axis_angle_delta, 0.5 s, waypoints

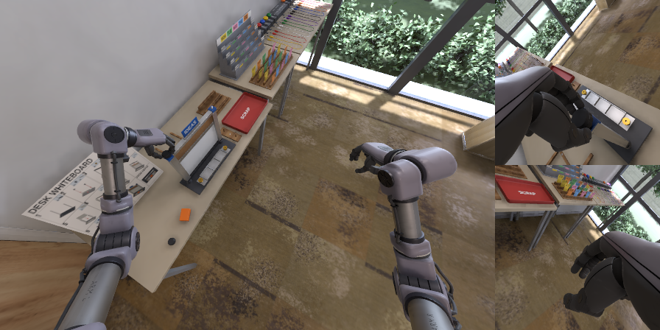R 501 -399 347, 0 0 -100, 100 0 0, 33, tips 15 23 124, 23 70 125, 5 71 125, -11 40 66, -27 37 59. L 565 327 319, 0 1 -100, -61 79 1, 30, tips 15 -23 124, 22 -68 125, 5 -68 125, -12 -42 56, -28 -39 51. Base. Head 0 63. Camera 223 0 885, 45 0 -89, 0 -100 0

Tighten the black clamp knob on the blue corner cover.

right position: 0.0 -0.1 0.0; gripper: 3.3; thumb: 0.0 -0.1 0.0; index: 0.0 0.0 0.0; middle: 0.0 0.0 0.0; ring: 0.0 0.0 0.0; little: 0.0 0.1 0.0
left position: 0.0 -0.1 -0.1; rotation: 0.00 -0.01 1.00 61.8; gripper: 3.8; thumb: 0.0 0.3 0.0; index: 0.0 -0.4 0.0; middle: 0.0 -0.5 0.0; ring: 0.0 0.1 0.1; little: 0.0 0.0 0.0
base: 0.0 0.0 0.0
